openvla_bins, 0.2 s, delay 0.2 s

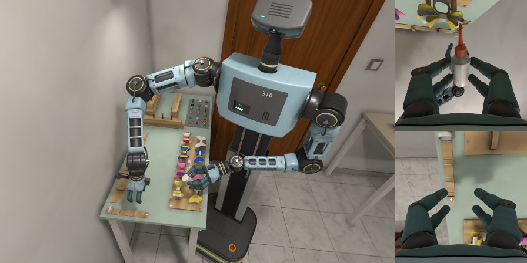R -267 280 962, -16 75 65, 8 -64 76, 46, tips 18 -31 132, 19 31 131, -19 30 131, -19 -30 131. L -33 220 966, -94 35 -4, 27 64 -72, 27, tips 19 21 131, 19 -22 131, -19 -22 131, -19 21 131. Base. Camera 963, 7 -76 -65

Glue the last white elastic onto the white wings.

104 143 135 128 125 131 104 128 128 128 128 128 128 128 128 128 128 128 128 128 128 128 128 128 128 29 128 128 128 128 128 128 128 128 128 128 128 128 128 128 128
